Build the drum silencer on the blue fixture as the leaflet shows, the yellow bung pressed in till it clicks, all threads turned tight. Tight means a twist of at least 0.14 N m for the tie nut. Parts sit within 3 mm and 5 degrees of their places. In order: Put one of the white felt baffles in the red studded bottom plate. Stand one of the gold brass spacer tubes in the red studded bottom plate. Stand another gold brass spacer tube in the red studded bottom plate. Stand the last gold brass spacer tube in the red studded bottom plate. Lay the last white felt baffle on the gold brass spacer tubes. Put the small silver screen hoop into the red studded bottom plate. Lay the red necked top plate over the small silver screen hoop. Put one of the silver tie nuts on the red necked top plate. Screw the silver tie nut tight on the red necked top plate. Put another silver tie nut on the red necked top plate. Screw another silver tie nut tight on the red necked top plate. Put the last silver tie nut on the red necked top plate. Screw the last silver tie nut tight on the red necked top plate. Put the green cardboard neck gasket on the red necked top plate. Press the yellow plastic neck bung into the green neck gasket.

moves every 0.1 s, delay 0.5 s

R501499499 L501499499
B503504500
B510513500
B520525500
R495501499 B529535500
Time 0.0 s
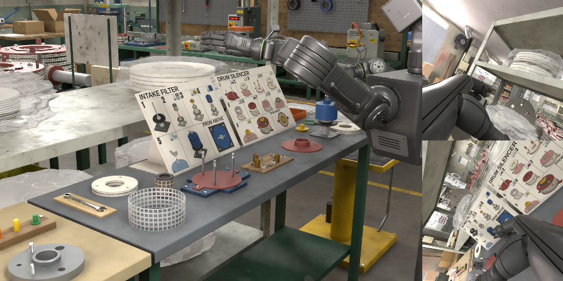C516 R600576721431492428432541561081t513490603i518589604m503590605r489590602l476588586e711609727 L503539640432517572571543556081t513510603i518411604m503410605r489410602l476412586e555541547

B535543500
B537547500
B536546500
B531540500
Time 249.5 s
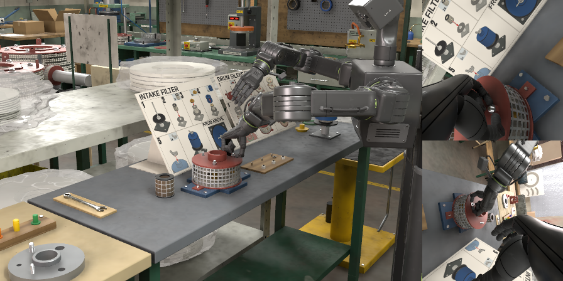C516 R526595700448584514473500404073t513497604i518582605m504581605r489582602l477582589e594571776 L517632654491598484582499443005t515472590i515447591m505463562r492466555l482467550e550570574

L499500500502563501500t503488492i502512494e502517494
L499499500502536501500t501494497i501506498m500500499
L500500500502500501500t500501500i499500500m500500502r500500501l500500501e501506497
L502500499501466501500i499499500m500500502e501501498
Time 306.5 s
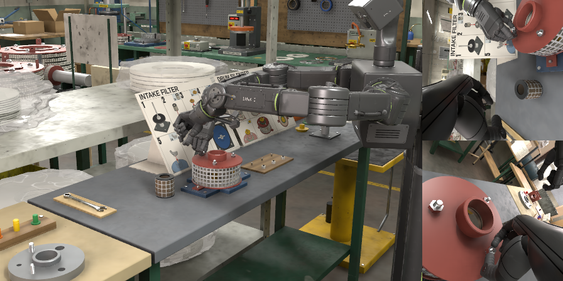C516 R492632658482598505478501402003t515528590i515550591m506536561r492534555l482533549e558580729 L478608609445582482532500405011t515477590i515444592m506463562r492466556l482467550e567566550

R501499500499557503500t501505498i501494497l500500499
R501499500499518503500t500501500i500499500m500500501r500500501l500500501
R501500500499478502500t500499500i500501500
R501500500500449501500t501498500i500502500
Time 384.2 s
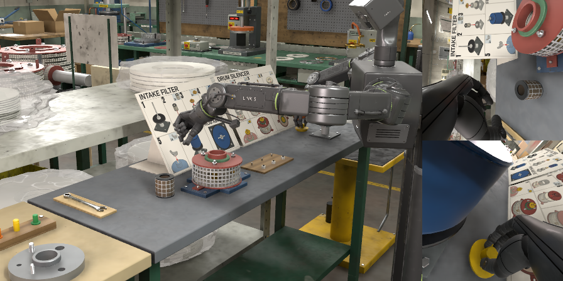C516 R598645813500600500422500437015t513525604i520551605m505553605r492533549l482533544e660571781 L478607609445582481532500405011t515477590i515444592m506463562r492466556l482467550e567566550

R445473453t502517495m500491497
R444480449499497501500t502518494i498492497m500490496r500501500
R445485446499497501500
R446489443499497501500
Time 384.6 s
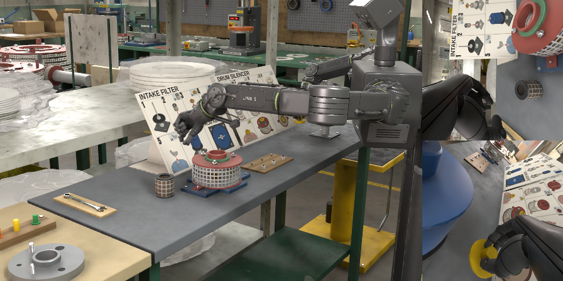C516 R594635810500600500422500437015t513525604i520551605m505553605r492534548l482534543e662569780 L478607609445582481532500405011t515477590i515444592m506463562r492466556l482467550e567566550

R448491441500497501500
R449491440500497501500
R450491438500497501500
R452492437500497501500
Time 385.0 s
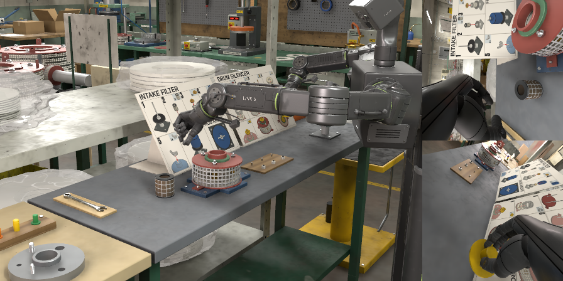C516 R577626798501600500424501435014t513525604i520551605m505553605r491535547l482535543e657568781 L478608609445582481532500405011t515477590i515444592m506463562r492466556l482467550e567566550

R453492436499497501500
R454492435499497501500
R455492435499497501500
R456492434500497501500
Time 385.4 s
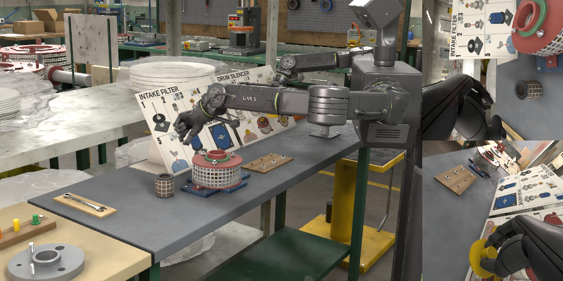C516 R561623780501600500426501432014t513525604i519551605m505553605r491536547l482535543e648571784 L478607609445582481532500405011t515477590i515444592m506463562r492466556l482467550e567566550

R458492433500497501500e439519491
R459492432500497501500e438515487
R461492431500497501500
R462492431500497501500
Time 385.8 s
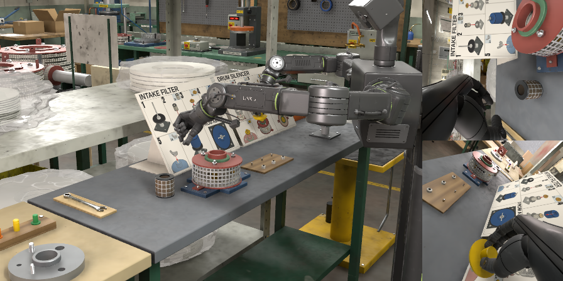C516 R546621762501600500429501430014t513525604i519551605m505553605r491536547l482535543e634577786 L478607609445582481532500405011t515477590i515444592m506463562r492466556l482467550e567566550

R464493430500497501500t500517494
R466493429
R468493427500497501500
R471493426
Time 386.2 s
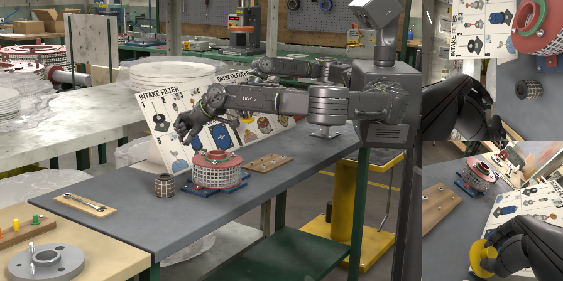C516 R533619741501600500431501428014t513525604i519551605m505553605r491536547l482535543e616584784 L478608609445582481532500405011t515477590i515444592m506463562r492466556l482467550e567566550

R473493425500497501500
R476494425e449498454
R479495425500498501500e453496452
R482495424500498501500e456496448
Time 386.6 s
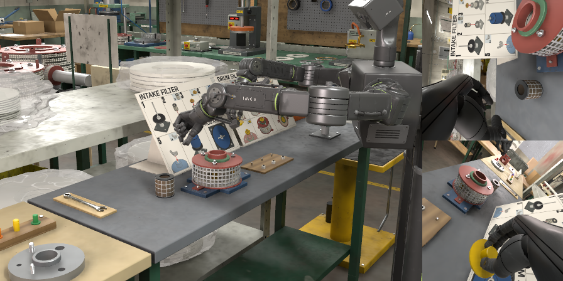C516 R521617720501600500433500426014t512525604i519551605m505553605r491536547l482535543e597587777 L478607609445582481532500405011t515477590i515444592m506463562r492466556l482467550e567566550

R485495423500497501500e459495445
R488495422e464496444
R491497424499498501500e468496443
R494502427499498501500e473497444
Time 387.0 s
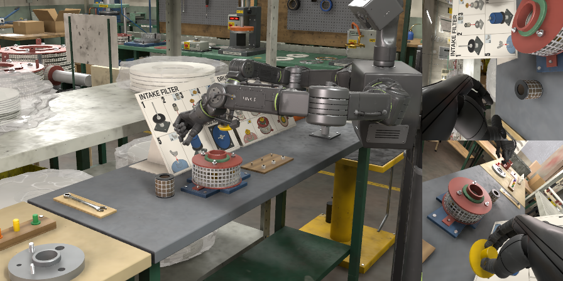C516 R512615698501600500435501424014t512525604i519551605m505553605r491536547l482535543e580588764 L478608609445582481532500405011t515477590i515444592m506463562r492466556l482467550e567566550

R497508436
R500514450
R501514467500499501500
R501511483
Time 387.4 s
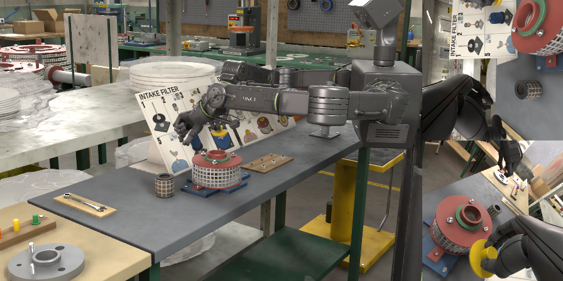C516 R506613674501600501437501422014t512525604i519551605m505553605r491536547l482535543e567586748 L478608609445582481532500405011t515477590i515444592m506463562r492466556l482467550e567566550

Rt502517495i499493498m499489495
hold
hold
hold
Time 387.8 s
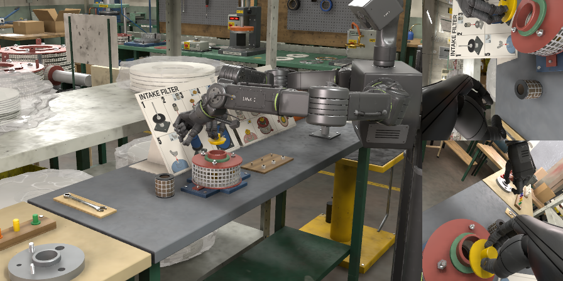C516 R504615654500600500438500421014t512525604i519551605m505553605r491536547l482535543e560585733 L478608609445582482532500405011t515477590i515444592m506463562r492466556l482467550e567566550

hold
hold
R502499502
R502499503
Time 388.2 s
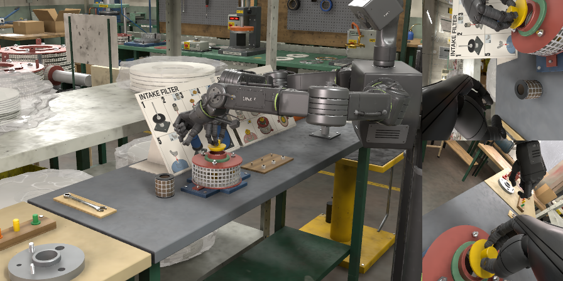C516 R504617649500600500439500421014t512525604i519551605m504553605r491536547l482535543e559587729 L478608609445582482532500405011t515477590i515444592m506463562r492466556l482467550e567566550

hold
hold
hold
hold
R502503500
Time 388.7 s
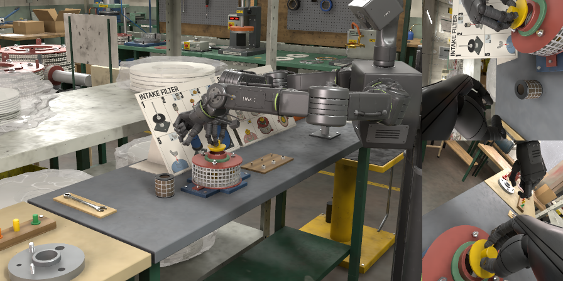C516 R504618649500600500439500421014t513525604i519551605m504553605r491536547l482535543e559587729 L478608609445582482532500405011t515477590i515444592m506463562r492466556l482467550e567566550

R502506500
R503509500
R502510500
R502511501
R502511501
R502512501t501518494
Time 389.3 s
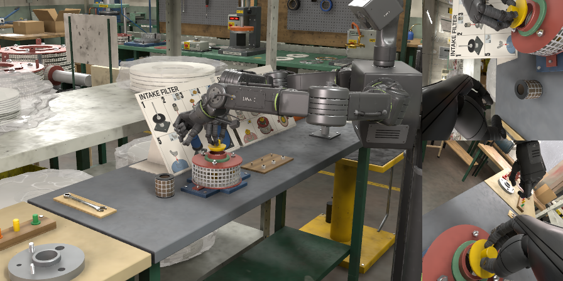C516 R505618649500600500439500421014t513525604i519551605m504553605r491536547l482535543e559587730 L478608609445582482532500405011t515477590i515444592m506463562r492466556l482467550e567566550

R502513500
R502516500
R502517500
Rt503519494i499494498m501492497
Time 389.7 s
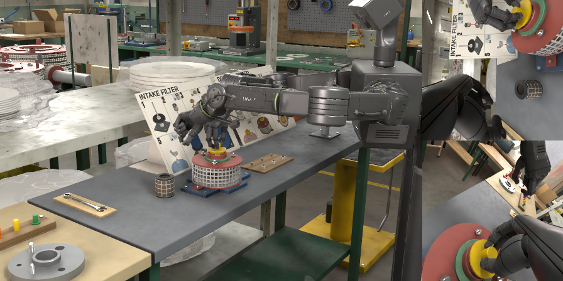C516 R505620649500600500439500421014t512525605i519550605m504553605r491536547l482535543e559588730 L478608609445582482532500405011t515477590i515444592m506463562r492466556l482467550e567566550

hold
R501512501500500499500
hold
hold
